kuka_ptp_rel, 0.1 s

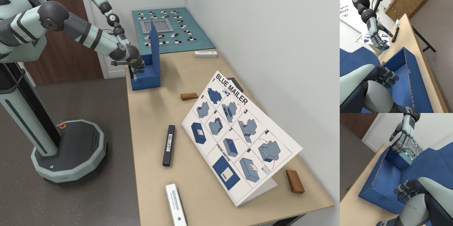R joints 118 15 7 74 -31 -36 -65, 581 -147 908, 0 1 -100, 27 96 1, 61, tips 12 2 104, 17 77 105, 3 76 105, -10 77 102. L joints 122 25 24 102 -8 -8 -73, 524 87 895, 7 -10 -99, -46 88 -12, 60, tips 13 -4 104, 17 -76 105, 4 -77 105, -10 -77 102. Torso joints 719. Base. Camera 598 -1027 1511, 12 69 -71, 99 -16 1

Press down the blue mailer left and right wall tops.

R: PTP_REL {A1 -0.81, A2 -0.80, A3 0.36, A4 -1.75, A5 0.17, A6 -1.20, A7 0.19}
R: GRIP(61.8)
L: PTP_REL {A1 -1.51, A2 -0.69, A3 -0.85, A4 -6.80, A5 -0.91, A6 -7.91, A7 -1.65}
L: GRIP(61.7)
